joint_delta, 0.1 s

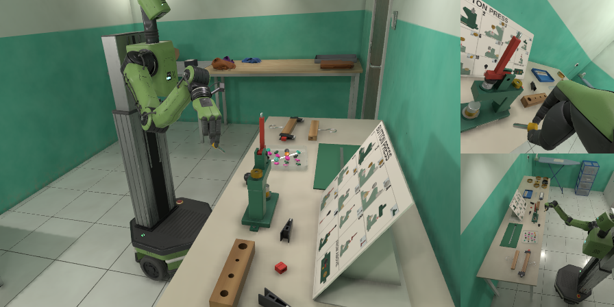R joints 49 34 83 -93 26, 626 -488 208, 10 -16 -98, 70 -69 18, 4, tips 16 33 124, 16 58 125, 7 45 63, -10 43 56. Torso joints 649. Base. Camera 1089 -1273 574, -42 81 -41, 90 44 -6

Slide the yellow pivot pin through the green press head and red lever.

R506497482507591496t502513496i502489496m500500500r500500500 B500500500
